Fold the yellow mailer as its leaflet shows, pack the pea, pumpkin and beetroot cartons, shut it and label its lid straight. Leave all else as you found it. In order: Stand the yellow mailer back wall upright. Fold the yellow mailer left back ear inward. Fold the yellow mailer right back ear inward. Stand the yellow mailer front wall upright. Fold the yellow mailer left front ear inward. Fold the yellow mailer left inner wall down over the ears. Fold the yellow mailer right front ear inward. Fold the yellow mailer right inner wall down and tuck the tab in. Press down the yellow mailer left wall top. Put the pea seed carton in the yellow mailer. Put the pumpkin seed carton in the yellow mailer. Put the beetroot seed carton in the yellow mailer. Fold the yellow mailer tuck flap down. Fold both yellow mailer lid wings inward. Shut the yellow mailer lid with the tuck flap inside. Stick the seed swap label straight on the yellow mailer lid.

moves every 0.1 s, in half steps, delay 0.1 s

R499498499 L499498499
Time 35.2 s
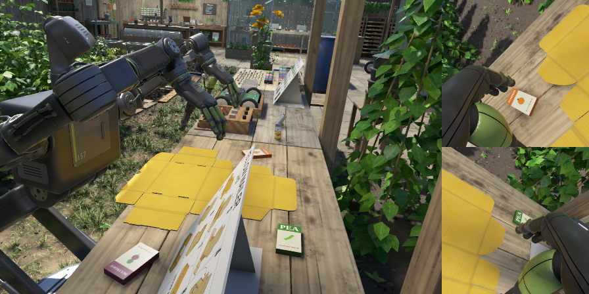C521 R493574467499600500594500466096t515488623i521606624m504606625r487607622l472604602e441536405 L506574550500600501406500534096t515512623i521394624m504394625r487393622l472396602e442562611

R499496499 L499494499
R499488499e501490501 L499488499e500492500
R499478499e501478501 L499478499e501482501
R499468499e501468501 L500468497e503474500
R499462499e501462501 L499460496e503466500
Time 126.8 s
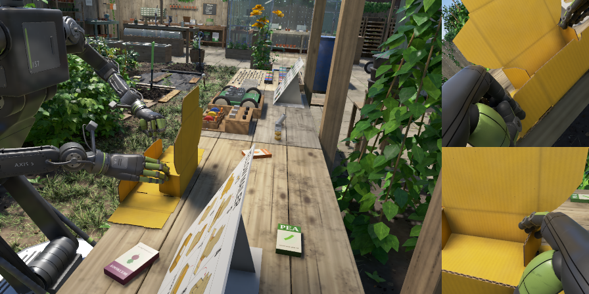C521 R452613478533569564594472481096t516480619i521613619m507615621r487615617l472611598e346582417 L446614548531586459431550552000t521456580i518452625m506456574r490460566l477461560e374565642

hold
hold
Rm484473502r514499499
L503500500
L504500502
Rm485473502
Rr514498499
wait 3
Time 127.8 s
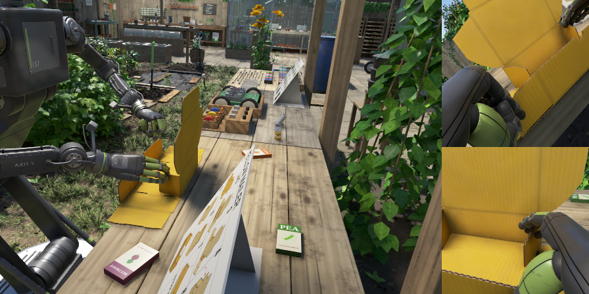C521 R452613478533569564594472481096t516480619i521613619m507614621r487614617l472611598e346582417 L446614549530586459431549552000t521456580i518452625m506456574r490460566l477461560e374565642

Rt500499500m485473502 L510498488504488507500
L519496477509478516500
L533494477509486527500
Rr514499500 L546496484507500534500
L553496483507504537500
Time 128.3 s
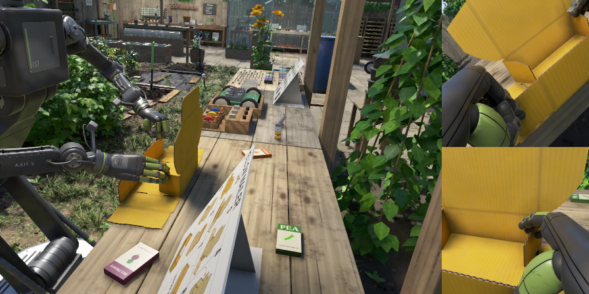C521 R452613478533569564594472481096t516479619i521613619m507614621r487614617l472611598e346582417 L451614545521592467419536547000t521456580i518452625m506456574r490460566l477461560e382566639

Rt500501500 L550496477507502537500i499499500
Rr514499500 L545496469512502536500
L539494460516502534500
L531494454519502532500i499500500
L521496453523500528500
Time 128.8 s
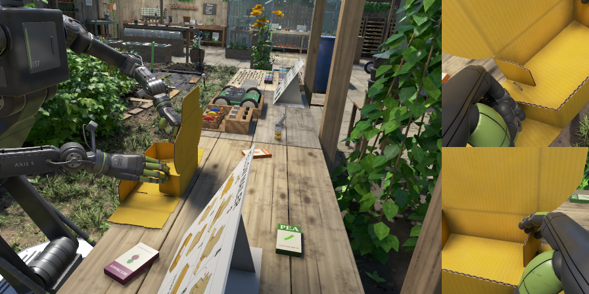C521 R452613478534570563594472481096t516480619i521613619m507614621r487614618l472611598e346582418 L461613538489597477414502551000t521456580i517453624m506456574r490460566l477461560e406558628

L511500451528500523500
L504504449532502519500i500499500
L493510446534504515500
Rr514500499 L482512443534506509500
L469512447529506508500i499498501e533490419
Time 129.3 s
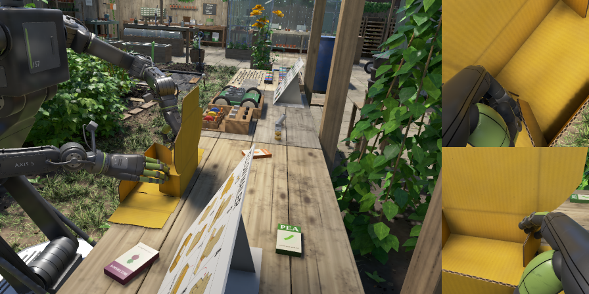C521 R452613478534569563594472481096t516480619i521613619m508614621r488614618l472611598e346582418 L461615523470595508418470548000t521456580i518454624m506456574r490460566l477461560e425556601

L460508455524506508500i499497501
Rm484474502 L461504471515504508500i500499500
L471502484508502506500
L485502495i500503499
Li500501500
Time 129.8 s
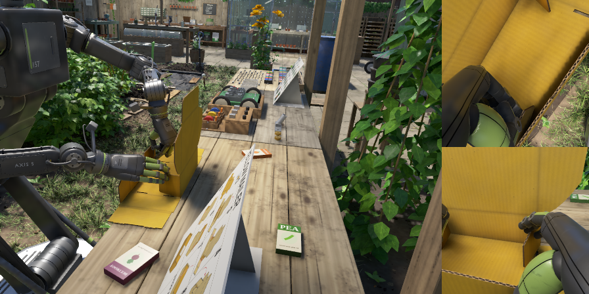C521 R452613478534569564594472481096t516480619i521613619m508614621r488614618l472611598e346582418 L453616516465591521421459546000t521456580i517452624m506456574r490460566l477461560e428555591

Rr513501498 Li500501500
L503498503i500501500
L513496507499500499500i500502500
L525494515497500497500
L536490529493498496500i500499500
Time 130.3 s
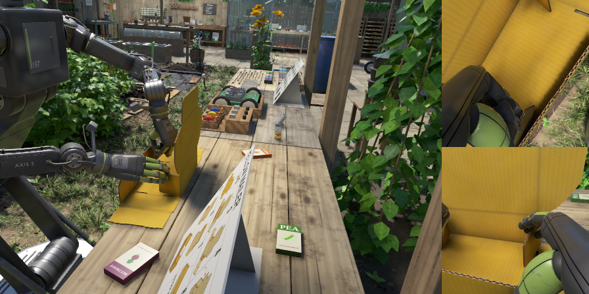C521 R452613478533569564594472481096t516480619i521613619m508614621r488614617l472611598e346582417 L455615518466592521421460547000t521456580i517453624m506456574r490460566l477461560e428554592

Rr512501499 L540484539489496494500i500499500
L534474548486498494500
L525464547485498495500i499497501
L519450540489498494500
L512444527493498493500i500501500
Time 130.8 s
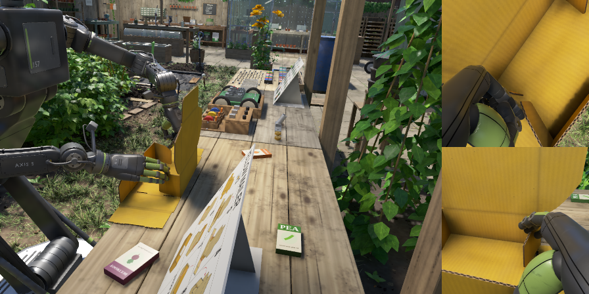C521 R452613478533569564594472481096t516480619i521613619m508614621r488614617l472611598e346582417 L463609528470595510418469548000t521456580i517451625m506456574r490460566l477461560e426552603

Rt499500500 L513462505488498484500
Rm484475502 L516486485482498475500
L518500475478498471500
Rt499500501 L519500474477498470500
L519502474478498471500
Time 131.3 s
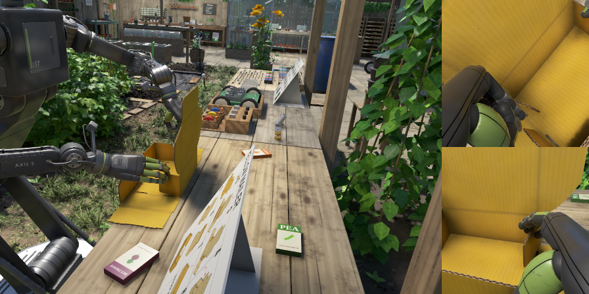C521 R452613478533569564594472481096t516480619i521613619m508614621r488614617l472611598e346582417 L468603525490599495414494550000t521456580i517453624m506456574r490460566l477461560e423553610

Rr511502499 L519502474478498471500e481526509
R493526507t500502500 L519502474477498470500
L518502478478498471500
L510502488486498483500
hold
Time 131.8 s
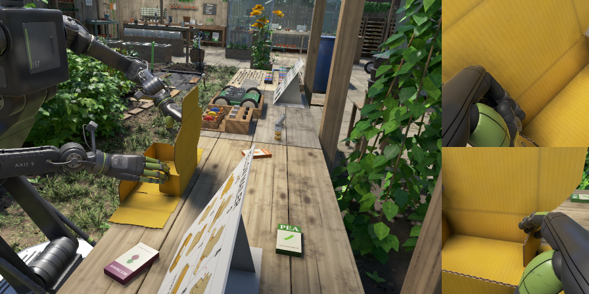C521 R452613478533569564594472481096t515481619i521613619m508614621r488614618l472611598e346582417 L474603518516596476415526547000t521456580i517453624m506456574r490460566l477461560e417561612

L501500499
Rm484475503
L501504501
Rt500499500 L501526504
Rm484475502 L500548508500498500500
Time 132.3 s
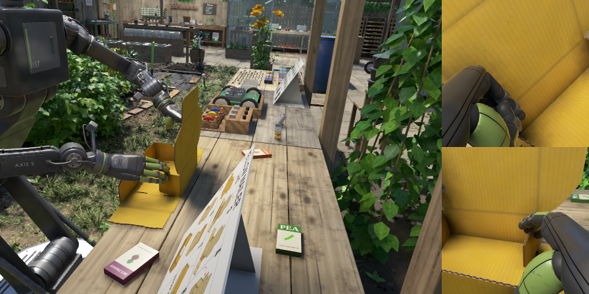C521 R452613478533569564594472481096t515481619i521613619m508614621r488614618l472611598e346582417 L474604518517595475416527546000t521456580i517453624m506456574r490460566l477461560e416562612

Rr510502498 L497544517
L495526524
L494512528
L494504525
L496502525
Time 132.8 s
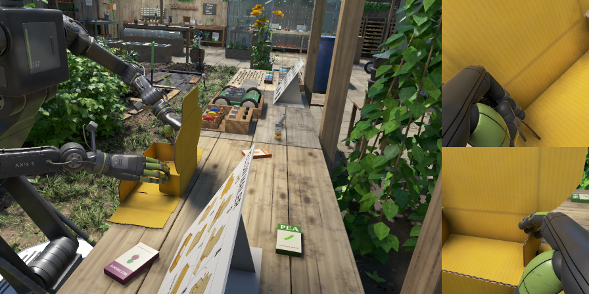C521 R452613478533569564594472481096t516480619i521613619m508614621r488614617l472611598e346582417 L472612523517595475415527545000t521456580i517452625m506456574r490460566l477461560e412566615

L499500525
hold
Rt500501500r510503499 L503496509
L503474503i500503499e510482505
L500450500
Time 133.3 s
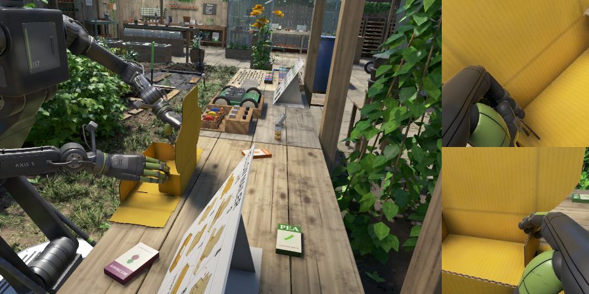C521 R452613478533569564594472482096t516481619i521613619m508613621r488614618l472611598e346582417 L472610525517595475415527545000t521456580i517451625m506456574r490460566l477461560e411564618

Rr509503498 L491442511507504504500
Rm484476502 L481450523512508510500
Rt500500499 L472464537518512513500i500499500
L465476547522516518500
L463482551523518519500
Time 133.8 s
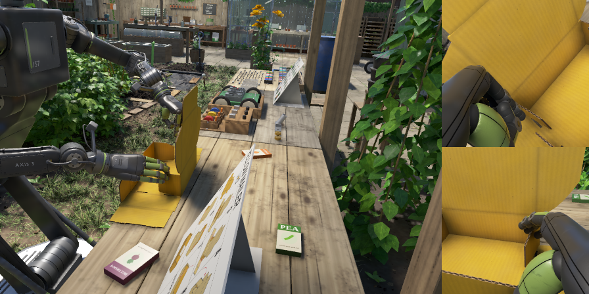C521 R452613478533569564594472482096t516481618i521613619m508613621r488614617l472611598e346582417 L467599532509598484417516553000t521456580i517453624m506456574r490460566l477461560e414555623

Rt499499500 L466482549525516518500i500501500
L478490529517510512500i500500501
Rm484477502
Rr508503498
hold
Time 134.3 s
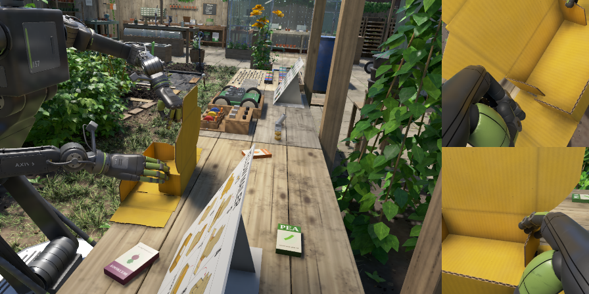C521 R452613478533569564594472482096t516480618i521613619m508614621r488614617l472611598e346582417 L460596541498600498421500562000t521456580i517453624m506456574r490460566l477461560e414546628

hold
Rt500500501
L510504485493496496500
Rt500501501 L527514458483488488500
L536522439476482484500
L539526433475482482500
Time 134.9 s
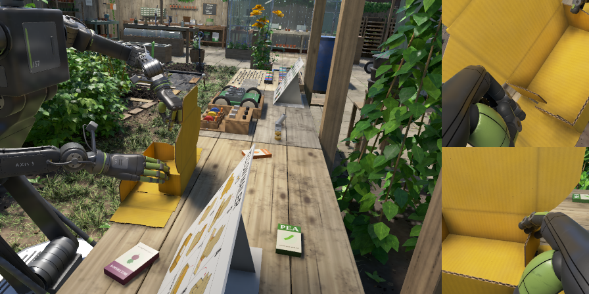C521 R452613478533569564594472482096t516479619i521613619m508614621r488614617l472611598e346582417 L463598536502600492419506558000t521456580i518453624m506456574r490460566l477461560e414549626

Rt500502500r508504498 L534530440478482482500e500554459
L528536454483486485500
Rm484478502r507504498 L518544475488492490500
L509548497
L501540516499498499500
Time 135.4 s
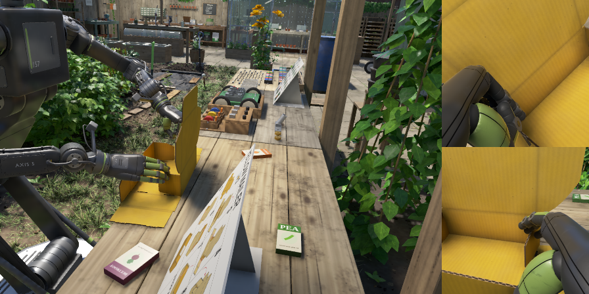C521 R452613478533569564594472482096t516481619i521613619m508613621r488614617l472611598e346582417 L471607522517596476414526545000t521456580i518453624m506456574r490460566l477461560e414563616

Rm483478502 L499520525
Rr507504499 L499504528
L499500528
Rt500499500 L503500527
L505500517
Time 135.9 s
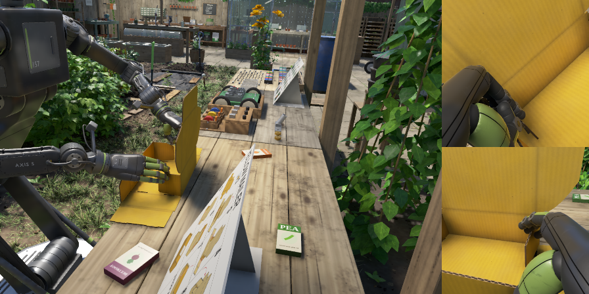C521 R452613478533569564594472482096t516481619i521613619m508614621r488614618l472611598e346582417 L471612527518595475414527544000t521456580i517452625m506456574r490460566l477461560e410564619

L503488509
L501466501
Rt499500500 L497448503503502503500i499501500
Rr506502498 L488442514508506506500
Rm483479502 L478452523515510510500
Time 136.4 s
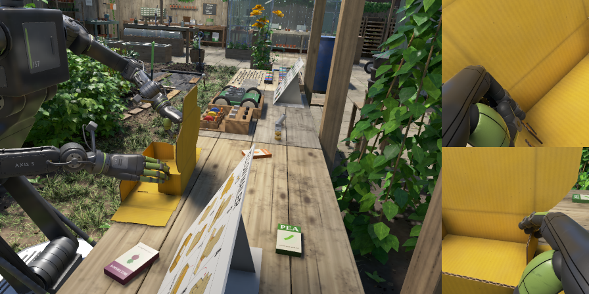C521 R452613478533569564594472482096t516480619i521613619m507613621r488615618l472611598e346582417 L470606529517596476414526544000t521456580i517453624m506456574r490460566l477461560e411561621

L469466534521514516500i500499500e515438527
L462478541523516519500
Rm483480502 L459480544525516521500
L468486533521514516500i500502500
Rm483480503r507501499 L487492515
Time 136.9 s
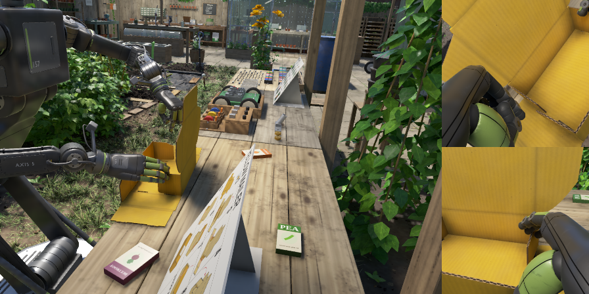C521 R452613478533569564594472482096t516480619i521613619m506613621r487615617l472611598e346582417 L461597539501600493418505557000t521456580i517452624m506456574r490460566l477461560e413547628

L497498503503502503500i500501500
Rm483481503 Li500499500
hold
Rr507500500 Lt500500502i499496501m500500501
Lt499501516i498481505m500499512r500501505l500500501
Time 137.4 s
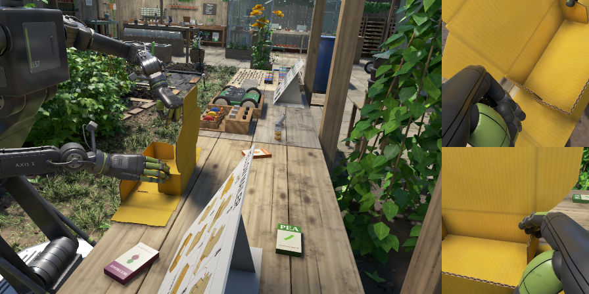C521 R452613478533569564594472482096t516480619i521613619m506614621r487616616l472611598e346582417 L459596542498600498420500560000t521456580i518454624m506456574r490460566l477461560e413545629

Lt497518537i497462504m499490532r499498526l501503514
Rr507499500 Lt495546541i502452501m498461547r498471551l499490539
Lt496551526i502460497m498441537r498443548l495456546
Lt497538506i502474495m499449517r499443527l493437528
Rt501501500m483481503 Lt499517498i504487497m500475503r499461504l495447503
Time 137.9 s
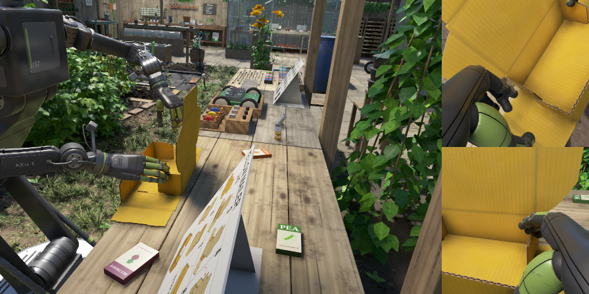C521 R452613478533569564594471482096t516480619i521613619m506613621r487616617l472611598e346582417 L459596541498600497420500560080t516501626i518403627m504410626r488421622l475437607e413545629

Rr507498501 Lt499507498m500491499r500483498l500478495
Lt500503499r500492499l501491495
hold
L503502506495504494500t500488501i500511500m500511499r500512500l499511504
Rt500499500m483482503 L502508514485508484500t500484502m500512500r500512500l499512505
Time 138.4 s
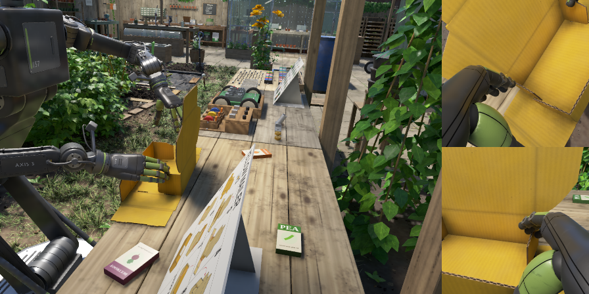C521 R452613478533569564594471482096t516481619i521613619m506613621r487615617l472611598e346582417 L459596541498600497420500560096t515512623i521396625m504394625r488394622l473400605e413545629

Rr507498500 L499512523478512480500t500485501i500512500m500512500r500511500l500512503
Rm483482502 L498512527477514478500t500489500i500511500m500513500r500511500l500510500
Rr507497500 L499512525477516475500t500490499i500513500m500512500r500511500
L499514523477514475500t500488500i500512500m500512500r500511500
Rr507497501 L501514524477514478500t500489500i500512500m500512500r500512500l499506499
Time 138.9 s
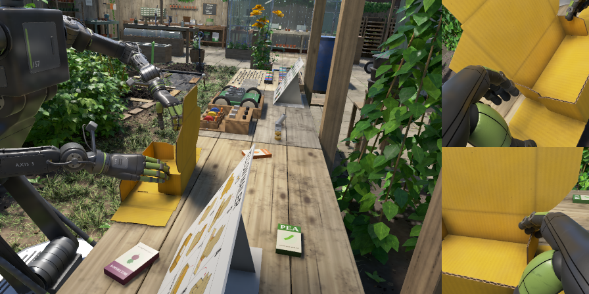C521 R452613478533569564594471482096t516480619i521613619m506613621r487615617l472611598e346582417 L459599546515597479430526567062t515491624i521416625m504414625r488414622l473422610e401546639

Rm483483502 L501514524475514477500t500489500i500511500m500512500r500512500l500503500
L496518525477518478500t500491500i500505500m500505500r500507500l500504500
L491522528481522482500t500497500i500504500m500505500r500506500l500503500
Rr507496501 L488524531482526487500t500497500
Rm483483502 L481530532486530491500t500495498i500505499
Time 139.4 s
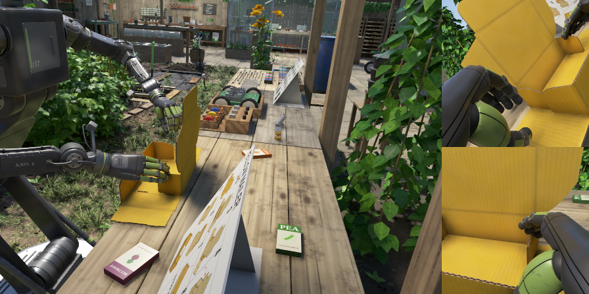C521 R452613478533569564594471482096t516480619i521613619m506613621r487615617l472611598e346582417 L458603553528585456449552568034t515477625i521429625m504428625r488428622l472427609e392544645

L476534533489532494500t500500499i500501500
Rt499500500 L474536533487534495500t500501500i500499500
Rm483484502r507496501 L475534532487534495500t500502501
L476534533489534494500
Rr507495502 L476536533489536494500
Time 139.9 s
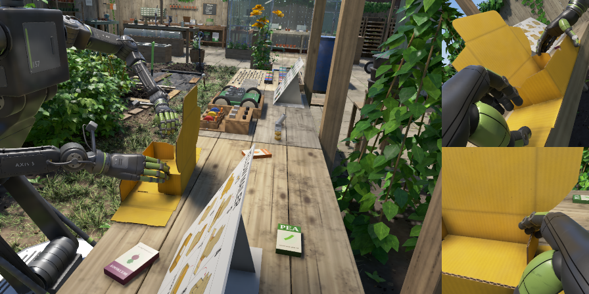C521 R452613478533569564594471482096t516480619i521613619m506613621r487615617l472611598e346582417 L451612562518577439474564572031t515476624i521431625m504430625r488430622l472428609e397541644

L475536532489536494500
Rt500501500 L481526523492526497500
L491512511496512498500
Rm483485502
hold
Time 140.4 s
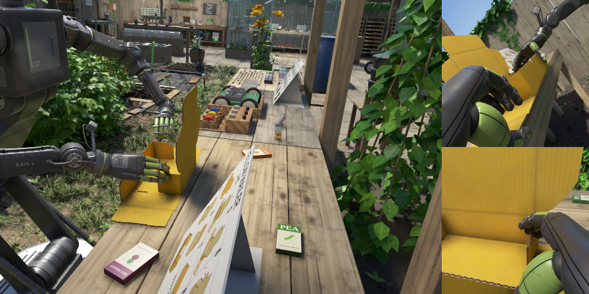C521 R452613478533569564594471482096t516481619i521613619m506613621r487615617l472611598e346582417 L445619569504571429495571571031t515476624i521431625m504430625r488430622l472428609e402547638

Rr507494502
hold
Rt500499500
Rm482485502 L500498497
hold
L500498497
Rt501500500r508493501
Rm482486502
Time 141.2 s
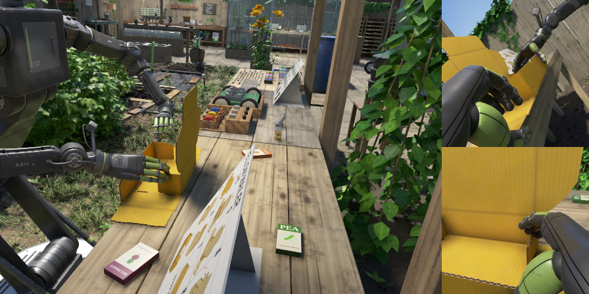C521 R452613478533569564594471482096t516480619i521613619m506613621r487615617l472611598e346582417 L445619569504571430496571571031t515476624i521431625m504430625r488430622l472428609e402547638

L503504497
L504528493
Rr507493502 L509550486
L526538484
Rr508493503 L543514487
L547494491
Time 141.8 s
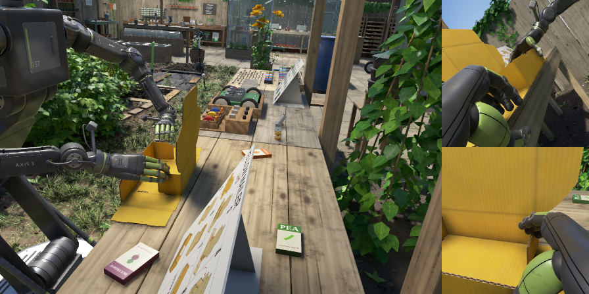C521 R452613478533569564594471482096t516480619i521613619m506614621r487615617l472611598e346582417 L448626567504571429496571571031t515476624i521431625m504430625r488430622l472428609e405553633

Rt500501500 L538478494
Rm482486501r507492502 L523454492499502501500
L509434489496504501500
Rt499500500 L502426482492506500500
L499428473487508498500
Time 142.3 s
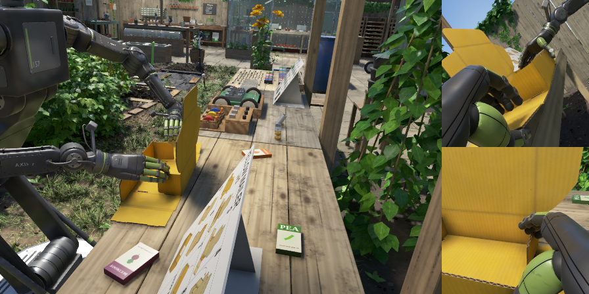C521 R452613478534569564594471482096t517481619i521613619m506613621r487615617l472611598e346582417 L456618565503570428496572570031t515476624i521431625m504430625r488430622l472428609e408550632

Rm482487502r508492503 L501432466483508500500
L498436460479508501500t500498500e511488495
Rt500499500 L497442453479510501500
L499448446479510501500t499497500
Rm482487501 L499454441479506501500
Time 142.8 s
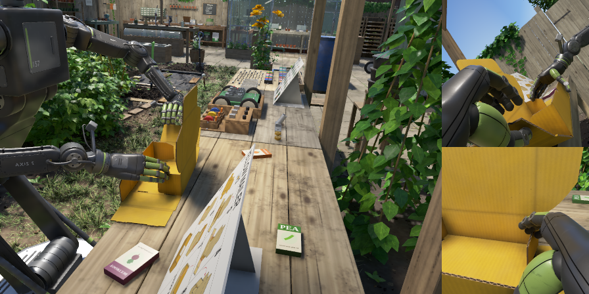C521 R452613478533569564594471482096t516480619i521613619m506614621r488615617l472611598e346582417 L455598554496556417502583556032t515477625i521431625m504430625r488430622l472428609e411545631

L499462435480506502500t499497500
L502474429486506502500
Rt500501500 L506486425490504501500
L509494422494504500500
Rr507491503 L513502427500504500500t499499499
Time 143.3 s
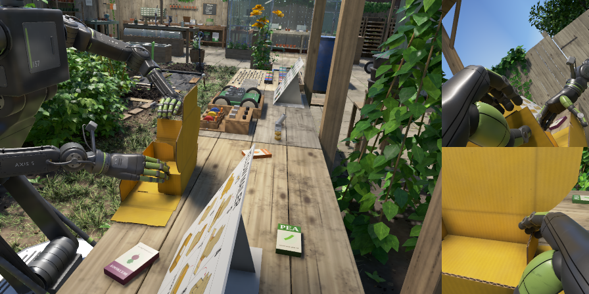C521 R452613478534569564594471482096t516480619i521613619m506614621r488615617l472611598e346582417 L455590537492544411504590544029t515475625i521431625m504430625r488430622l472428609e415549625

L522520441510502499500
L529536461523502498500t499500499
L526538487533500497500
L520530506536498494500t498505501e517462500
Rr507491503 L512528519537500495500t498507502
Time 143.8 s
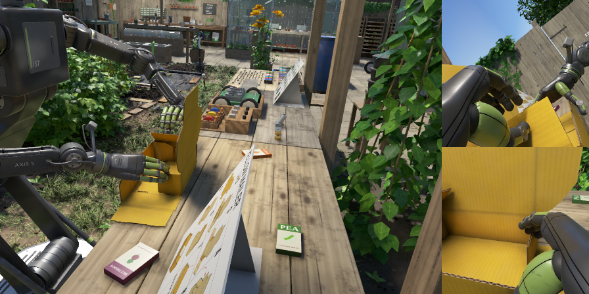C521 R452613478534569564594471482096t516480619i521613619m506614621r487615617l472611598e346582417 L460597526490559420506581558024t516469622i521431625m504430625r488430622l472428609e423546615

L509528524534500495500t498509502
Rr508490503 L505522517521500496500t498512503
L501514507508500500500t498513503
Rt500499500 Lt498514503
Lt498514502
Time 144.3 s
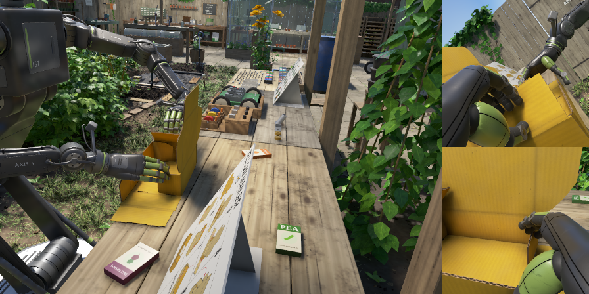C521 R452613478534569564594471482096t516480619i521613619m506614621r487615617l472611598e346582417 L462601530492573432508568573025t515470623i521430625m504430625r488430622l472428609e424541617

Rr507490502
Lt499512501
Rm482488501 L500510503t499513501
Rt500501500 L503510509497500500500
L502512511t499514501
Rm482488502r508489503 L501516510497498500500m501500500
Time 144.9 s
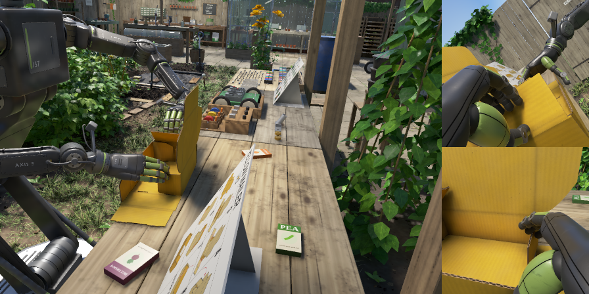C521 R452613478533569564594471482096t516480619i521613619m506614621r487615617l472611598e346582417 L462601530492573432509569572027t515473624i521431625m504431625r488430622l472428609e424541617

L500522506496498501500t498515502
Rr508489504 L500526503496500501500
Rm482488502 L499528501t498518502i500501500
L500530500496500501500t498521503m499500500
L500532500494500503500t498524503i500502500
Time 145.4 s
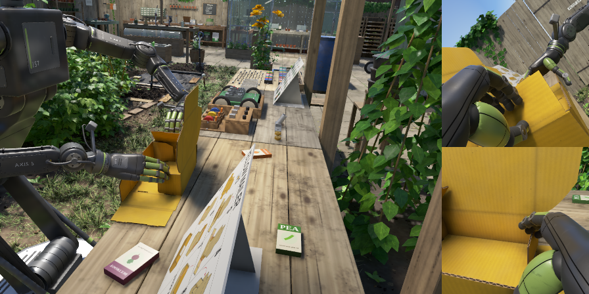C521 R452613478533569564594471482096t516480619i521613619m506614621r487615617l472611598e346582417 L463602532492570429508572569023t516468622i521430625m505430625r488430622l472428609e423544616

L499536499493500501500t497527503
Rr508488503 L497536500493500501500t496531503
L497538500496500501500t496535504
R496528504r508487504 L497540500496500501500t496539504
L504502499500500500500t495542504
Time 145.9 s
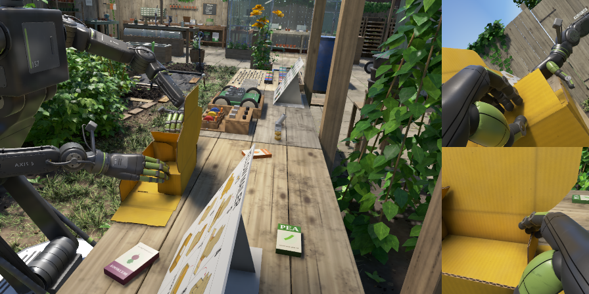C521 R452613478533569564594471482096t516480619i521613619m505615621r487615617l472611598e346582417 L463603532491563423507577563016t517461620i521431626m504430625r488430622l472428609e423549614

Lt495546504
Rt499499500 Lt495544501
Lt493539499
Rm482487501r508486503 Li500499500
Lt492538499
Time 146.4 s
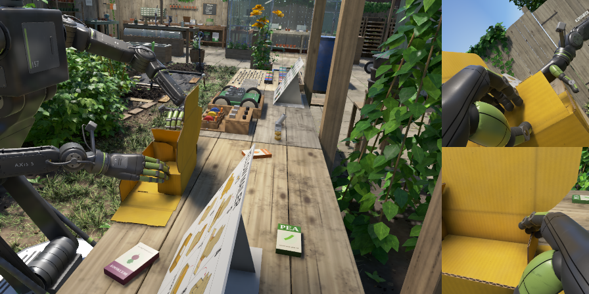C521 R452613478533569564594471482096t516479619i521613619m505615621r487615617l472611598e346582417 L463601531491562422507578562025t518471624i521432625m504430625r488430622l472428609e423548614

Lt492541497i500494500m500496500r500495500l500495500
R494530503t500501500m482487501 L500518503513500499500t492546496i500486500m500490500r500490500l500490500
L497512503528500498500t492545496i499486500
L497492497531500495500t500500499i499489500m501494500
L494486497531500495500t504477503m501496501
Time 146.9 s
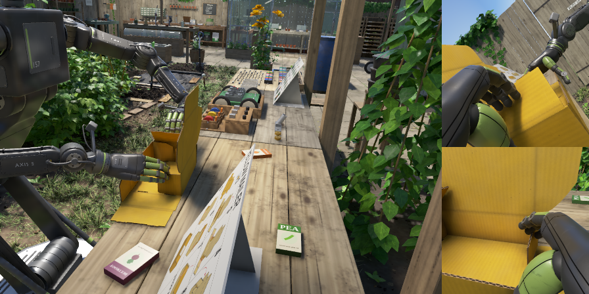C521 R452613478534569564594471482096t516480619i521613619m506613621r488614617l472611598e346582417 L463603532491572431508569572078t511514621i521419625m504422625r488421622l472419610e423544616

R493528504t500500501 L494494497524500496500t504475503m500498500
Rm482489502r508487504 L497502494517500498500t502485501i501499500
L499508493t501493500i501500500m500501500
Rt500502500 L500514492500500500500i501502500m500501500
L499520493493500501500i501503500
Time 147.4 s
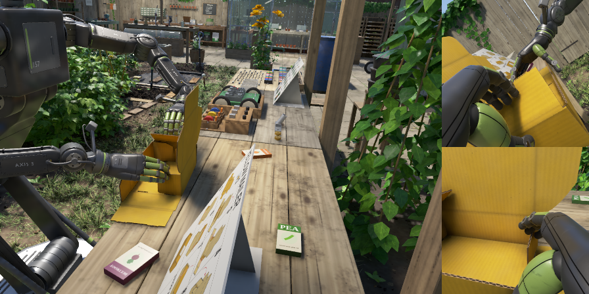C521 R452613478534569564594471482096t516479619i521613619m506613621r488614617l472611598e346582417 L462602532494582443509557582054t515486625i520415625m504420625r488421622l472419609e424535618

Rm482489501 L500522494489500502500i501504500
L500518497491500503500i500504500
Rt499500500
Lm500503500
Rm482490501 Lm500504500
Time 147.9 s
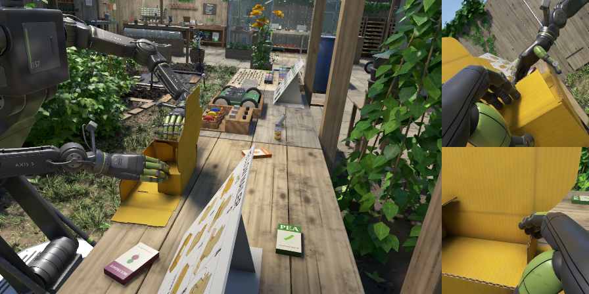C521 R452613478534569564594471482096t516481619i521613619m506613621r487614617l472611598e346582417 L462605531493578438509562578051t515486625i521421625m504418625r488421622l472419609e424541616

Lt500498500i500502500r500503500l500501500
L500508500497500500500t500490500i500510500m500512500r500505500l500510500
L501510501490500501500t500493500i500507500m500509500l500505500
Rt500499500 L503512506487500501500t501488498i500506499m500504499r500504500l500504500
L503514506487500501500t501485497i500507499m500504499r500505500l500502500
Rm482491501r508488504 L503514503486500502500t500493498i500504499m500502499
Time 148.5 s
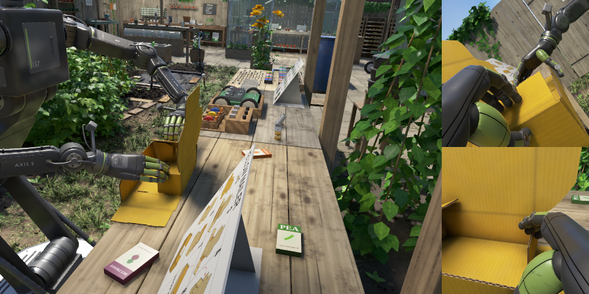C521 R452613478534569564594471482096t516480619i521613619m506613621r487614617l472611598e346582417 L462607531492572431509569572035t516475624i521426625m504424625r488427622l472426610e423546615

L503514503486500502500t500497500m500503500r500504500l500503500
L501514501487500501500t500499500
L501516501489500502500t500499500l501502500
Rm482490500 L503518500491502503500i500505500r500501500
L501520499496500501500
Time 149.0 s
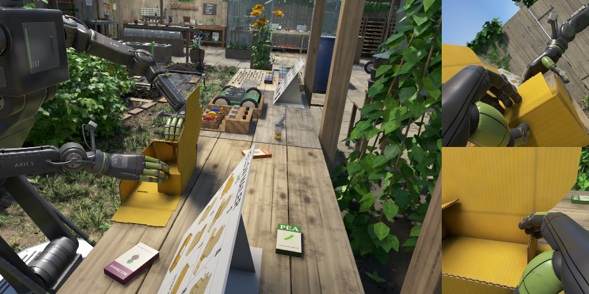C521 R452613478534569564594471482096t516480619i521613619m505614621r487615618l472611598e346582417 L462608532491564424508577563031t516472623i521427625m504424625r488430622l472429610e422551613

L500522497
Rt499501500r508487503 L502522496508500500500m500504499r500503499
L500520494518500499500
L499518493524500499500r500503499
L500518492526500498500m500502500
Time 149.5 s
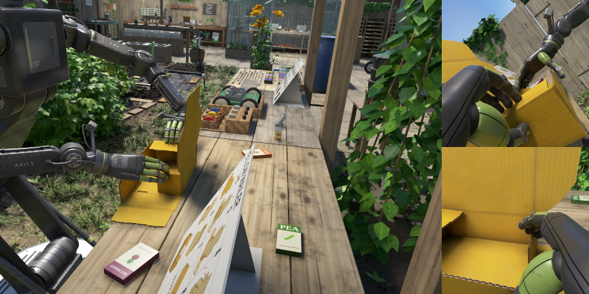C521 R452613478534569564594471482096t515480619i521613619m505614621r487615617l472611598e346582417 L462611532491568428509573568031t516471623i521426626m504425625r488429622l473429610e422552612

Rr508486504 L500518492530500497500t500499500e514460500
L499516490534500495500i500503499m500499500r500501500
Rm482490501 L498518489535500497500
Rt500500499 L498522489535500497500
L499520490534500498500m501502500r500501500
